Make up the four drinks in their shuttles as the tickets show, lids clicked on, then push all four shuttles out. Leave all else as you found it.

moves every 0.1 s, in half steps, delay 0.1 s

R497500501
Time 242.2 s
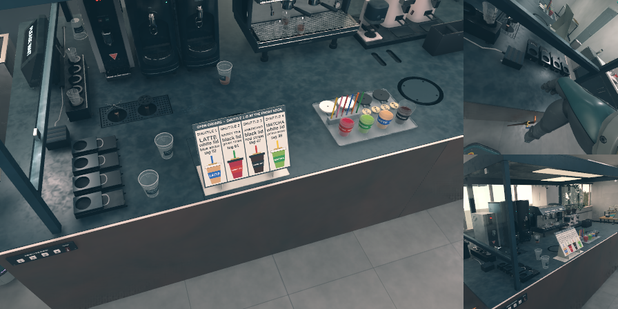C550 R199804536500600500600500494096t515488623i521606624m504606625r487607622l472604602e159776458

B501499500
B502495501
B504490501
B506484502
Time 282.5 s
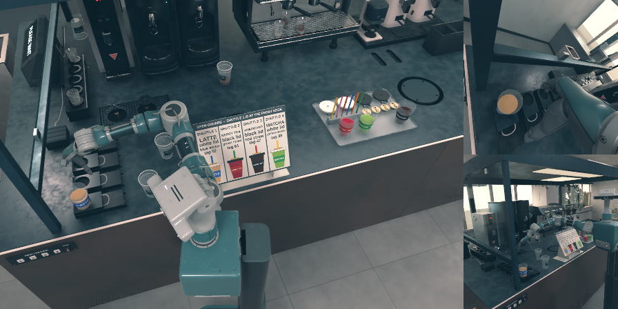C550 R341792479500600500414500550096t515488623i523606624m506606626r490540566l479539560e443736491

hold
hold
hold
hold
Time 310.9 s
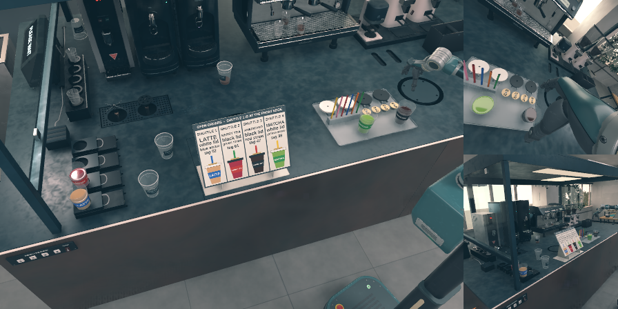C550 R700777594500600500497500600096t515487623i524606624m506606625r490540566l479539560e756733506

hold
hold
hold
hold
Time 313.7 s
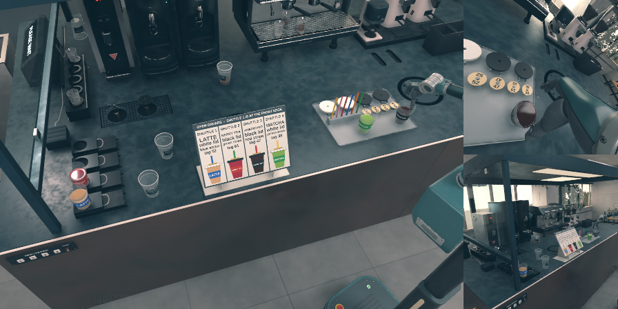C550 R722822610500600500509500600096t515490624i524604625m506605625r490540566l479539560e750747511

R501518492502502501500t501498499i500502499m500501500
R502538488
R501546490e487512508
R500540494t500499500m500501500
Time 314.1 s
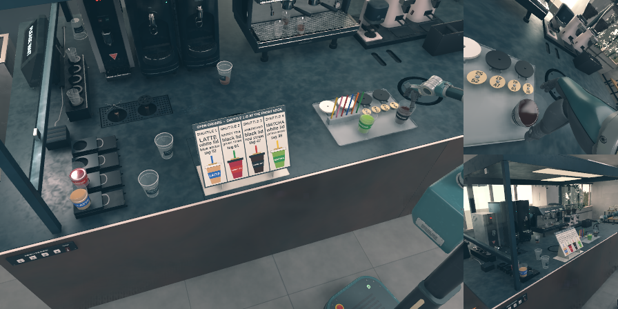C550 R722827609500600500510500599096t515488623i524606624m506606625r490540566l479539560e749748512

R499530496
R498520495
R498508495
R499502496
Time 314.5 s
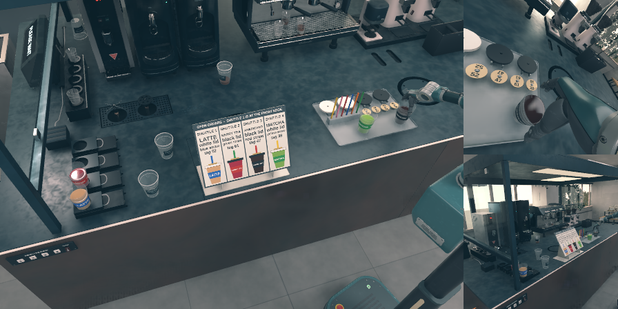C550 R722833609500600500510500599096t515487623i524606624m506606625r490540566l479539560e748750513

hold
hold
hold
Rt500505501i500489501m500494500
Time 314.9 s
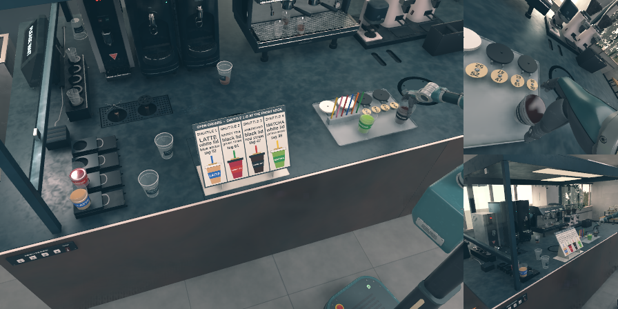C550 R722834609500600500510500599096t515488623i524606624m506606625r490540566l479539560e748750513

Rt500511501i500484501m500489500
Rt500511501i500485501m500488500
Rt500513500i500487500m500488500
Rt499499500i500493500m500488500
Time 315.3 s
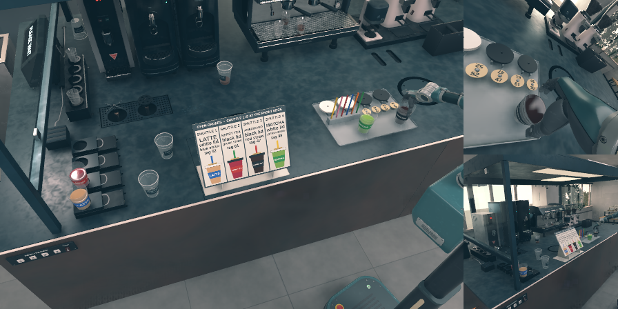C550 R722834609500600500510500599081t516498624i524591625m506595625r490540566l479539560e748750513

Ri500499500m500488500
Rt500507501i500498501m500499500
Rt501520501i500495501m500500499r500500498l500500498
Rt501529500i499490500m500497499r500500497
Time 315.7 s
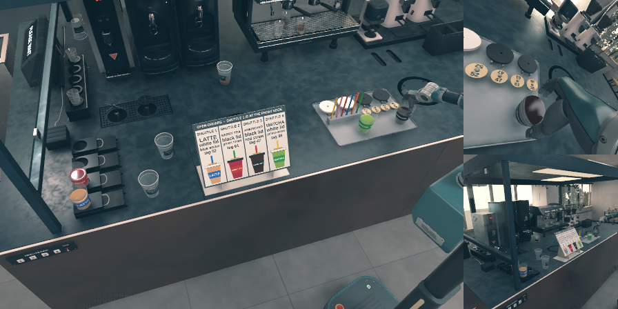C550 R722834609500600500510500599078t515495624i524589625m506588626r490540566l479539560e748750513

Rt501525499i499487499m500491499l501500497
R499486496t501521499i499486499m500490499r500500497
R499468496i499486500m500489499r500500497l501501498
R498444495m500490499l500500498
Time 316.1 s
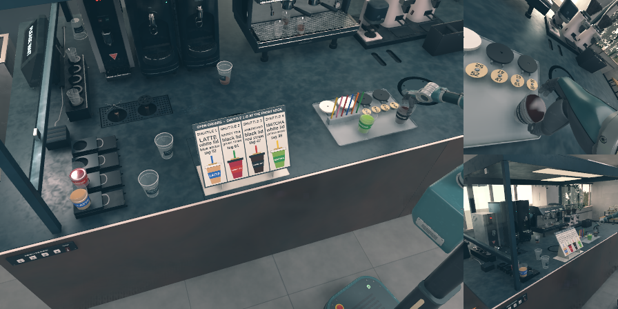C550 R722833609500600500510500599070t515504624i524589625m506590625r490540563l479540557e748750513

R496424492r500500497l500500498
R498410493
R499400496t502520500r500501497l500501498
R500398494e508468494
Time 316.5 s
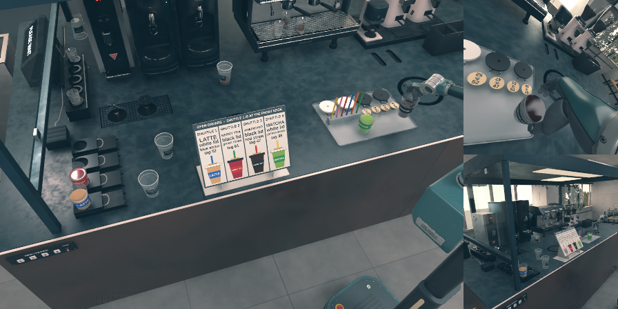C550 R722816609500600501510499599069t515504624i524588625m506589625r490540559l479540554e753744509

R496396492
R490398486500498500500r499501498l500501498
R483402475498494499500
R471410462498490499500
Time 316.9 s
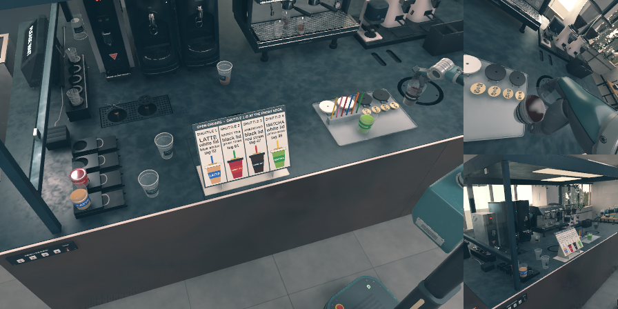C550 R721795607500600501510499600069t515504625i524588625m506589625r490541557l478541552e757738507

R456422449500488500500r500502499
R447434439500486500500
R443442433500484500500
R449454440500486500500e510490491
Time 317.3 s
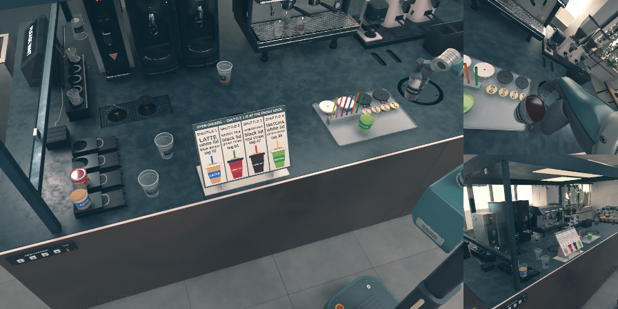C550 R713781598500600501502499600069t515504625i524588625m506589625r490543556l478542551e760737504

R458464451500488500500e504490495
R473478467497492501500e501492498
R489490483e500498500
hold
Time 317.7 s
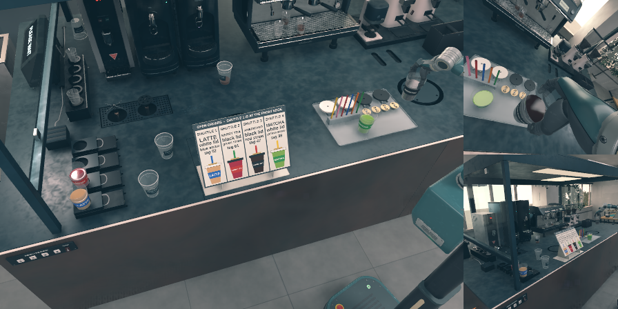C550 R704773588500600500493500600069t516504625i524588625m506589625r490543556l478542551e762735502

hold
hold
B501501500
B503503502
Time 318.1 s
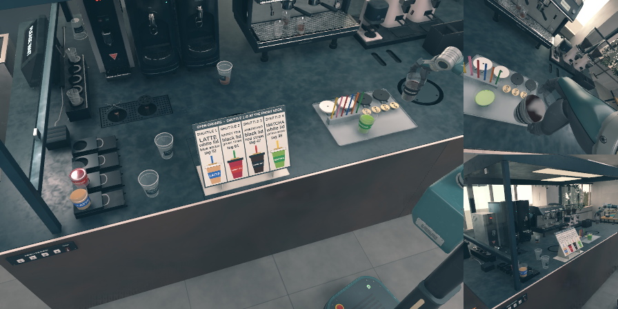C550 R704773588500600500493500600069t516504625i524588625m506589625r490543556l478542551e762735502

R497496497 B507506504
B511509507
B515512509
B518515511
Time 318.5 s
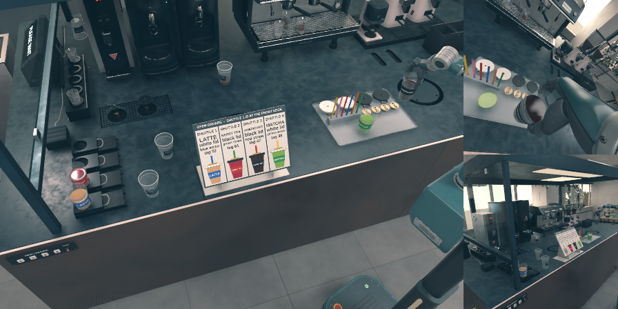C550 R699773589499600500492500600069t516504625i524588625m506589625r490543556l478542551e757735504

B521518512
B525520514
B528523516
B531526518
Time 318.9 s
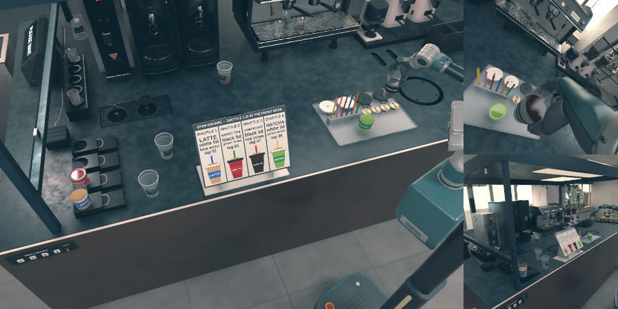C550 R681773593500600500488500599069t516504625i524588625m506589625r490543556l478542551e742735510

B534529520
B537531522
B539533523
B541536525
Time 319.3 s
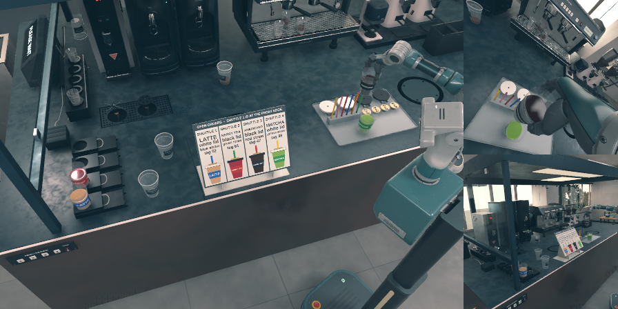C550 R647773599500600500481500598069t516504625i524588625m506589625r490543556l478542551e710735522

B544538526
B546539527
B548541528
B550543530
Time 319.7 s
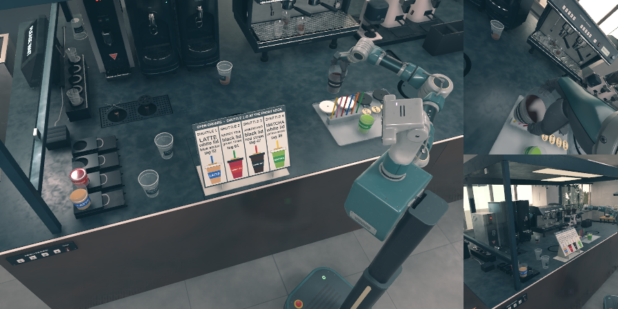C550 R607773603500600500473500596069t516504625i524588625m506589625r490543556l478542551e675735531

B551544531
B552545532
B554547532
B555547532
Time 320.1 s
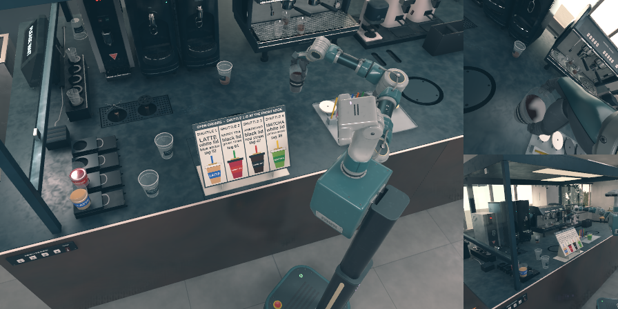C550 R565773603500600500466500594069t516504625i524588625m506589625r490543556l478542551e645735536

B555548532
B555548533
B556548533
B556548534
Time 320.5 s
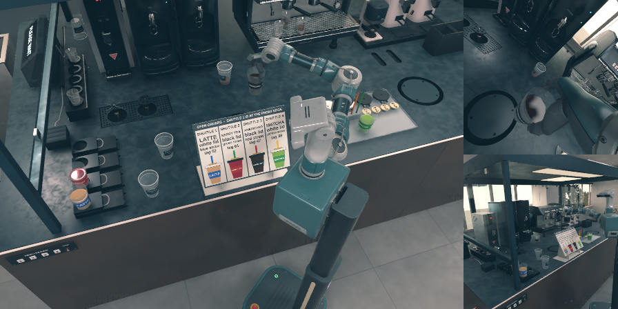C550 R516773599500600500457500590069t516504625i524588625m506589625r490543556l478542551e601735540

B555548533
B554548533
B554547532
B553546532
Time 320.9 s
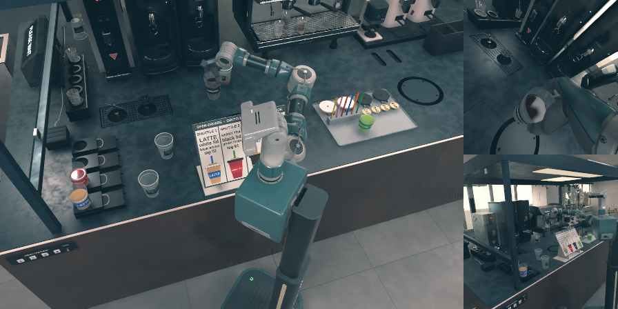C550 R460773589500600500447500585069t516504625i524588625m506589625r490543556l478542551e547735539

B552545531
B551543530
B550542529
B547540528
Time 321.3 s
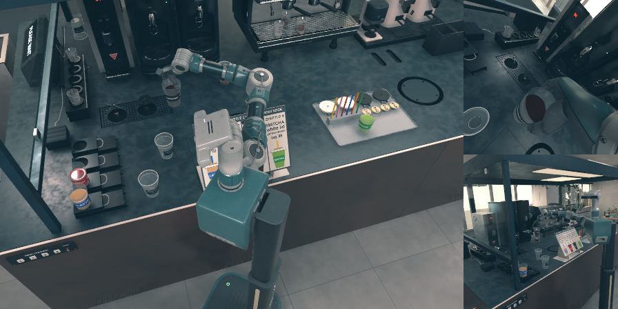C550 R415773575500600500439500579069t516504625i524588625m506589625r490543556l478542551e506735534

B545539527
B543537525
B541535524
B538532522
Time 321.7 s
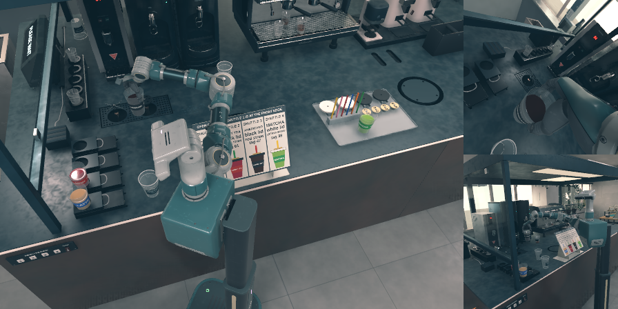C550 R381773562500600500433500575069t516504625i524588625m506589625r490543556l478542551e480735529

B535530521
B532527519
B530525518
B527522516
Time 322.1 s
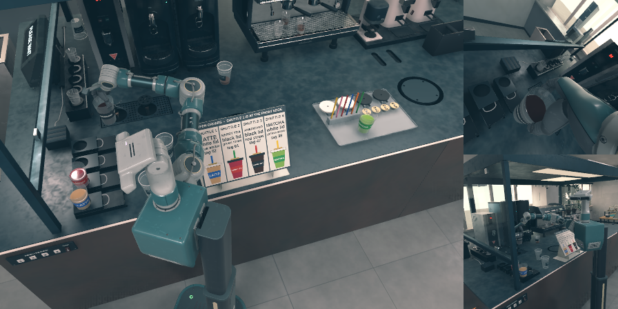C550 R352773548500600500429500570069t516504625i524588625m506589625r490543556l478542551e453735522

B523519513
B519516511
B516514509
B513511508
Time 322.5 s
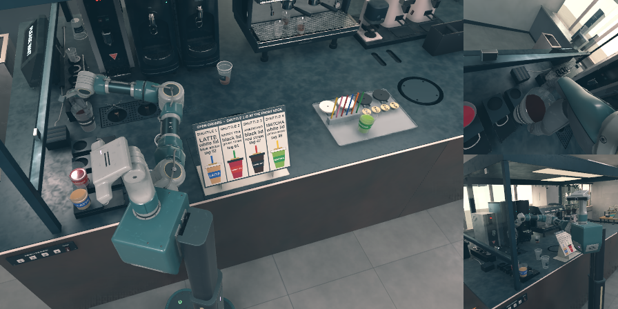C550 R333773538500600500426500567069t516504625i524588625m506589625r490543556l478542551e435735516

B509507505
B506504503
hold
hold
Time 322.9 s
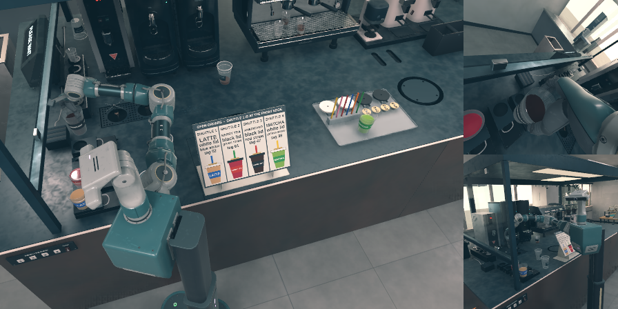C550 R325773534500600500425500566069t516504625i524588625m506589625r490543556l478542551e428735513

hold
hold
hold
hold
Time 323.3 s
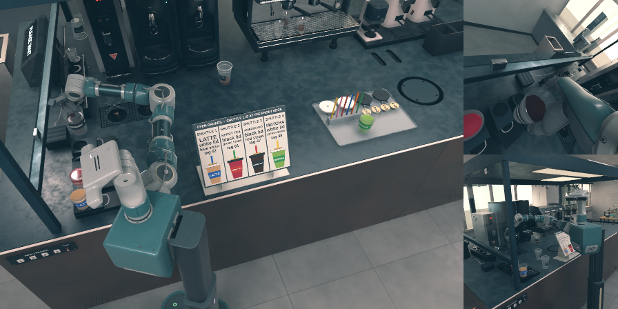C550 R326773534500600500425500566069t516504625i524588625m506589625r490543556l478542551e428735513

hold
hold
R504500495
R513522488
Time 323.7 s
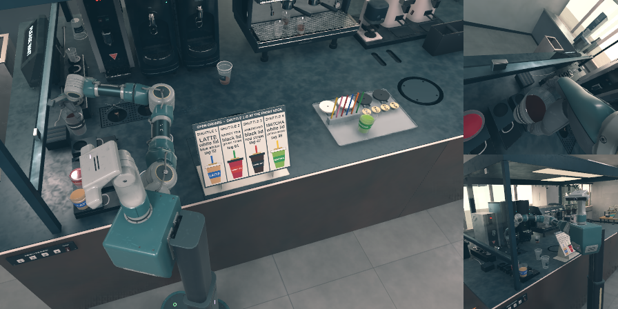C550 R326773534500600500425500566069t516504625i524588625m506589625r490543556l478542551e428735513

R521548482
R525576483
R520594486
R511602491
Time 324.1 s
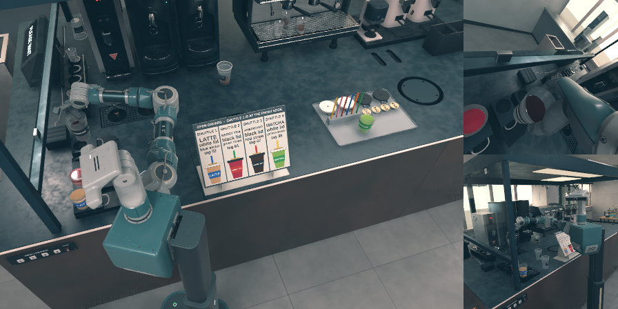C550 R330786531500600500425500566069t516504625i524588625m506589625r490543556l478542551e433741514

R503598497
R501580498
R501558498502500501500e492502499
R503536497t501519499m500492500
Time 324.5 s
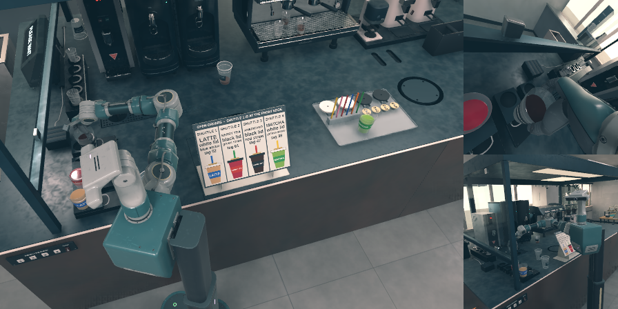C550 R330804531500600499425500566069t516504625i524588625m506589625r490543556l478542551e432743514

R503520497
R503510497
hold
R501496496
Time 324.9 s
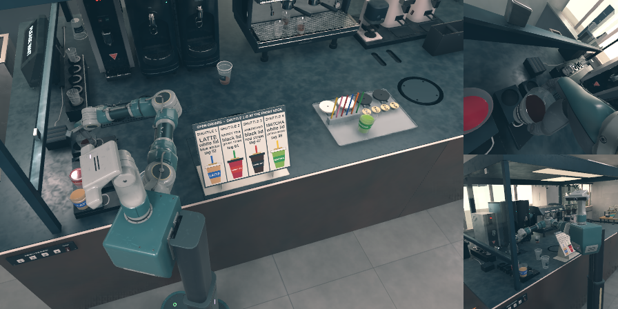C550 R330811531500600500425500566069t516504624i524588625m506589626r490543556l478542551e431743514

hold
hold
hold
R477500492
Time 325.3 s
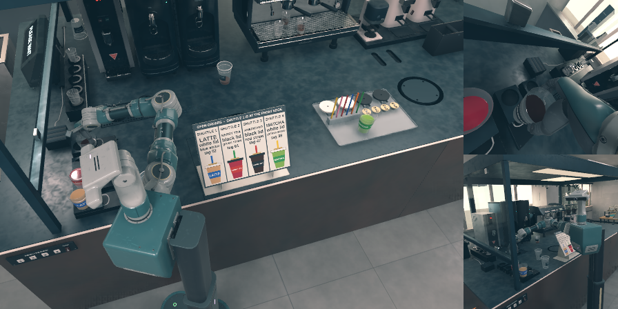C550 R330811531500600500425500566069t516504624i524588625m506589626r490543556l478542551e431743514

R451504487500502500500
R429510484
R427514483
R446528485
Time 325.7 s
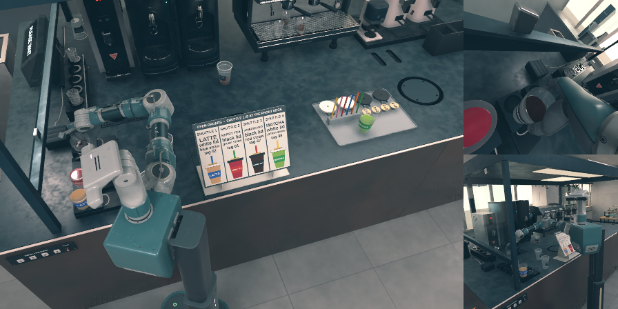C550 R321813529500600500425500566069t516504624i524588625m506589626r490543556l478542551e421742513

R472542490e451506489
R491544495
R501536498
R503534497
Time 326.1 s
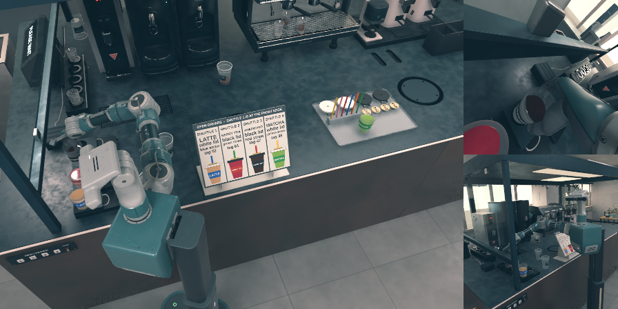C550 R312821528500600500425500566069t516504624i524588625m506589626r490543556l478542551e410743511

R501528498
R501516496
hold
hold
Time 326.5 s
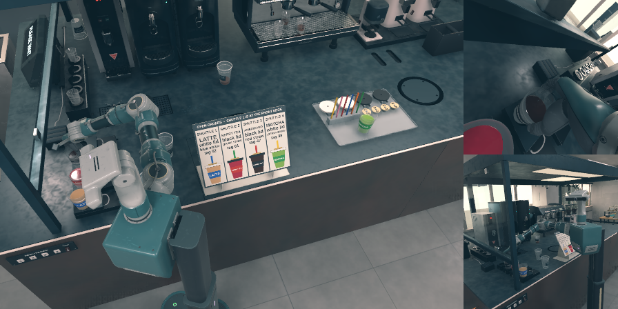C550 R312827528500600500425500566069t516504624i524588625m506589626r490543556l478542551e408745510

hold
Rt500514500i499490500m500494499
Rt500505500i500497500m500498500
R503498497t500499500i500501500m500501500
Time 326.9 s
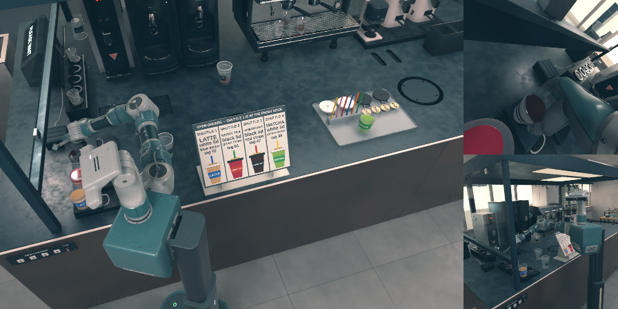C550 R313827528500600500425500566070t516504624i524588625m506589626r490543556l478542551e408745510

Rt500499500i500501500m500501500
Rt500499500i500502500m500502500
R501492496t500499500i500502500m500502500
R501472496t500496500i500506500m500506500r500499501l500499501
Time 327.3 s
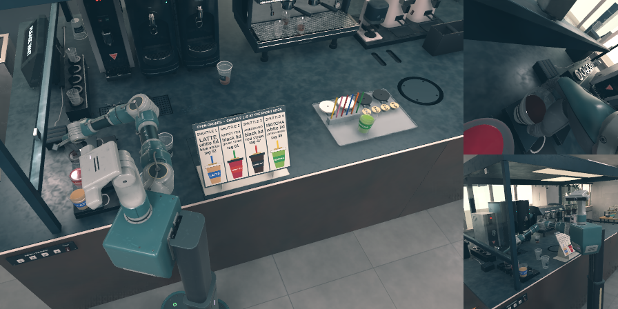C550 R313827528500600500425500566075t515501624i524591625m506591626r490543556l478542551e409745510

R501446496t500489500i499512500m500511500r500499502l500498504
R505420498t500484498m500514500r500498506l500499503e516474503
R509404499t500489498i499508499r500499504l501499506
R511398500t500497499i500503499m500505499r500497504
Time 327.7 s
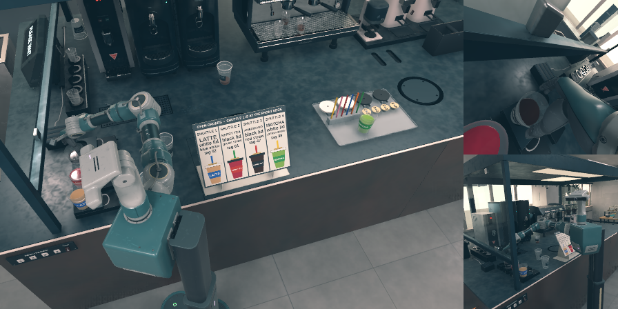C550 R313817528500600500425500566096t515490624i524603625m507602626r490542558l478540554e411742511

R516400501r500499505l501499504
R522400503t500502501l500500502
R528400505e531478502
R528400504498498499500l500500501
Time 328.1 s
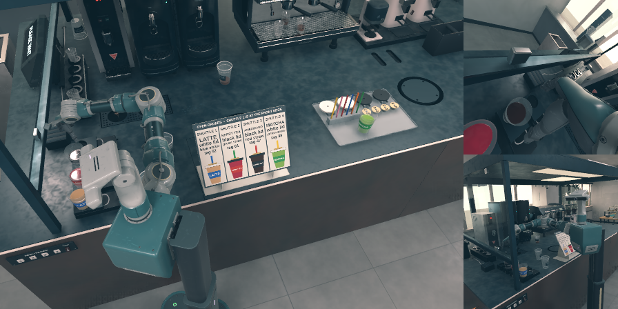C550 R316793529500600500425499566096t515487623i524604625m507607625r490540565l479539559e420736512

R528404504r500500501
R524422504
R518444502
R508470501501500498500
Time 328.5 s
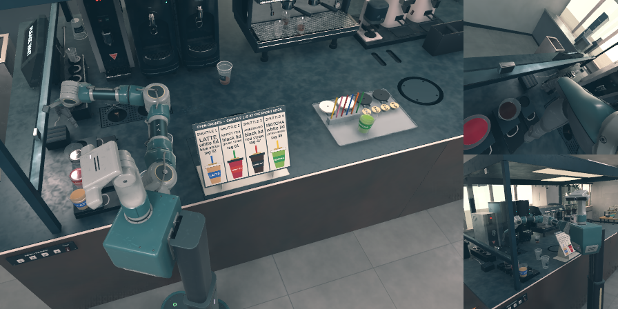C550 R322774531500600499425500566096t515488623i524604625m507607625r490540566l478539560e424733513

R503490497
R501498496
hold
hold
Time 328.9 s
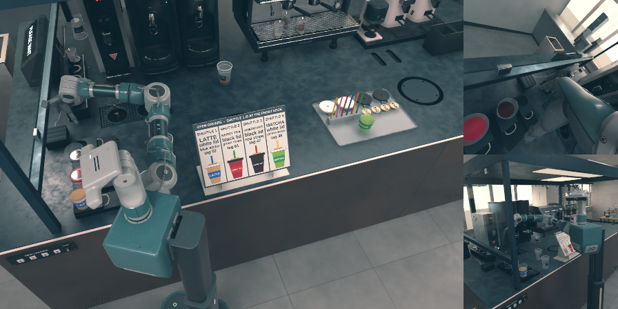C550 R322772531501600500425501566096t515488623i524604625m507607625r490540566l478539560e424733512

B497498498
B493495495
B488491491
B483488488
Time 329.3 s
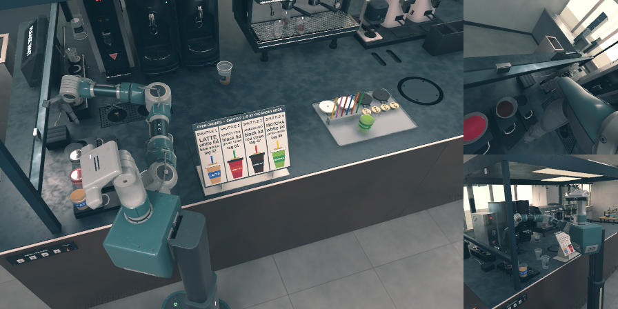C550 R324772532501600500425501566096t515488623i524604625m507607625r490540566l478539560e426733513

B478485484
B473482481
B468479478
B464476475
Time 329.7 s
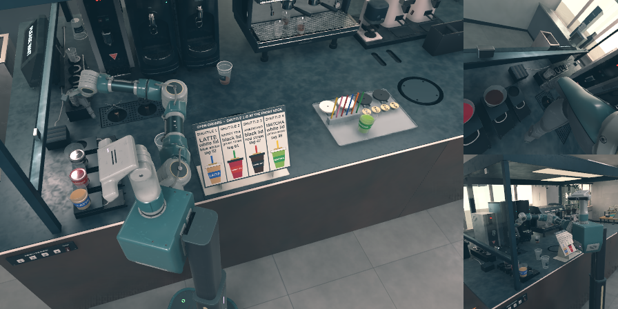C550 R345772543500600500429501570096t515488623i524604625m507607625r490540566l478539560e449733519

B460473472
B457471470
B453469467
B450467465
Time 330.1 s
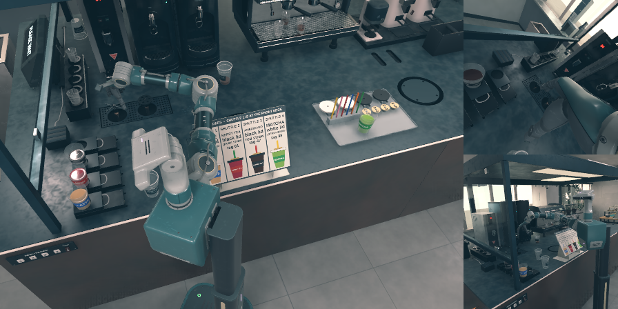C550 R374772556500600499434501575096t515488623i524604625m507607625r490540566l478539560e473733524

B447465463
B445464461
B442463459
B441462459
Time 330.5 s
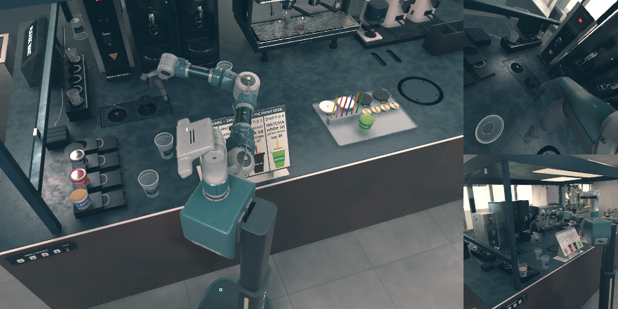C550 R425772573500600499444501583096t515488623i524604625m507607625r490540566l478539560e525733529

B439460458
B439460457
B438460457
B438460457
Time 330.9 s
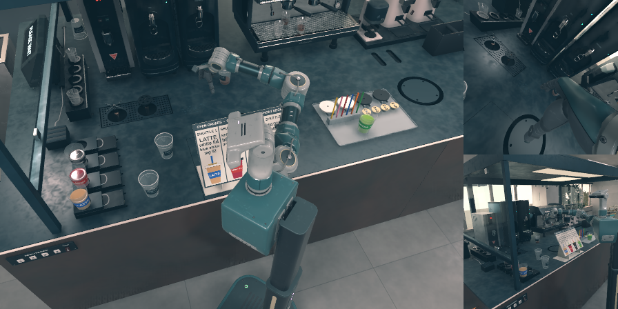C550 R480772584500600499456501590096t515488623i524604625m507607625r490540566l478539560e573733527

B439460458
B440461458
B441462459
B443463460
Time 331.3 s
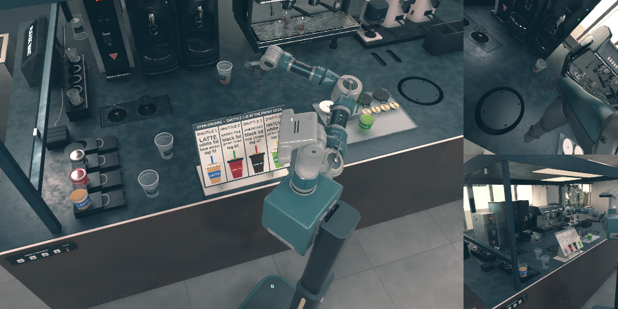C550 R528772587500600499466501594096t515488623i524604625m507607625r490540566l478539560e608733522

B445464462
B448466463
B451467465
B454469467
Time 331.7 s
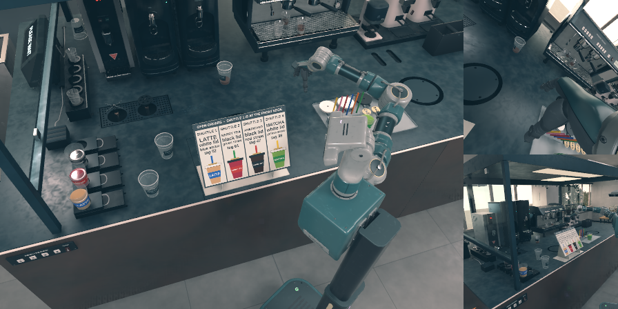C550 R578772584500600499477501597096t515488623i524604625m507607625r490540566l478539560e650733510

B457472471
B461475473
B466477476
B470479479
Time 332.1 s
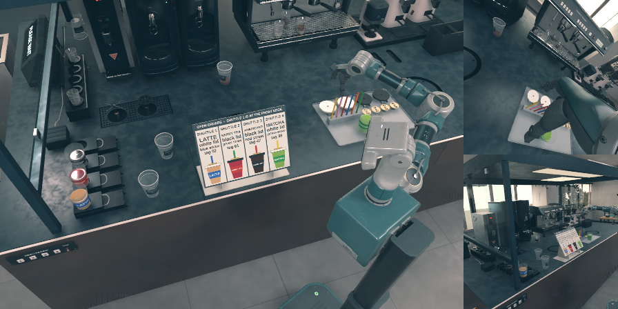C550 R621772578500600499487501599096t515488623i524604625m507607625r490540566l478539560e688733495

B474482482
B479486485
B485489488
B489492492
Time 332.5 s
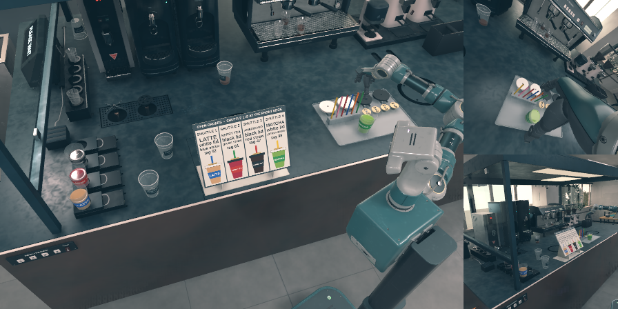C550 R641772573500600499492501600096t515488623i524604625m507607625r490540566l478539560e701733489

B494496496
hold
hold
R510520508500502500500
